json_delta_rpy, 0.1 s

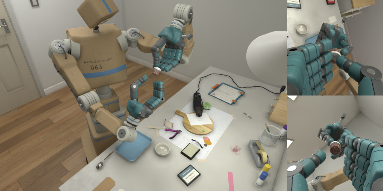R 561 110 1132, -30 62 73, 42 77 -48, 43, tips 0 -36 180, 43 33 184, 14 33 184, -14 33 184, -43 33 184. L 529 170 1204, 30 -61 -73, 0 -77 64, 7, tips 0 16 177, 43 -17 182, 14 -17 182, -14 -17 182, -43 -17 182. Camera 1215 -252 1605, -72 36 -59, 44 90 0

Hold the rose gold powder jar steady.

{"right": {"position": {"x": -2.3, "y": 3.1, "z": 3.6}}, "left": {"grip": 0.00}}
